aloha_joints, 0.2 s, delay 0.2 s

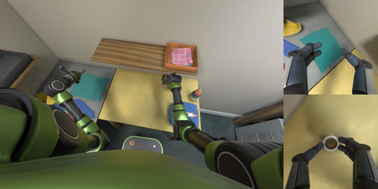R joints -7 15 77 18 -54 128, 650 -152 33, 20 -20 -96, -67 -74 1, 35, tips 0 -26 145, 12 27 147, -12 25 146. L joints 47 -1 126 50 -79 88, 488 504 269, 59 40 -71, 70 -69 20, 47, tips 0 33 145, 12 -31 146, -12 -32 147. Torso joints 663. Base. Camera 96 9 869, 45 6 -89, 13 -99 0
[0.822, -0.025, 2.205, 0.872, -1.387, 1.537, 0.37, 0.000, 0.033, 0.145, 0.012, -0.031, 0.146, -0.012, -0.032, 0.147, -0.125, 0.268, 1.343, 0.318, -0.935, 2.226, 0.28, 0.000, -0.026, 0.145, 0.012, 0.027, 0.147, -0.012, 0.025, 0.146, 0.663, 0.000, 0.000, 0.000]

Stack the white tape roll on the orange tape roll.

[0.821, -0.025, 2.205, 0.872, -1.387, 1.538, 0.37, 0.000, 0.033, 0.145, 0.012, -0.031, 0.146, -0.012, -0.031, 0.147, -0.111, 0.121, 1.561, 0.312, -0.978, 2.144, 0.16, 0.000, -0.016, 0.143, 0.012, 0.018, 0.145, -0.012, 0.018, 0.145, 0.663, 0.000, 0.000, 0.001]
